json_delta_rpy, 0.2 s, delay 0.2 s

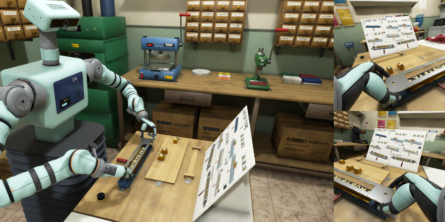R 378 -138 50, 4 62 -78, 100 0 5, 26, tips 12 13 105, 13 65 105, 5 37 58. L 379 130 50, 3 -61 -79, -100 0 -4, 26, tips 12 -12 105, 13 -65 105, 5 -36 58. Base. Camera 705 -784 631, -23 89 -40, 97 25 1

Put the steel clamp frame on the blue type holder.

{"right": {"grip": 0.14, "thumb": {"thumb_x": 1.6, "thumb_y": 0.0, "thumb_z": 0.2}}, "left": {"position": {"x": -0.2, "y": 0.1, "z": -0.4}, "grip": 0.13}}
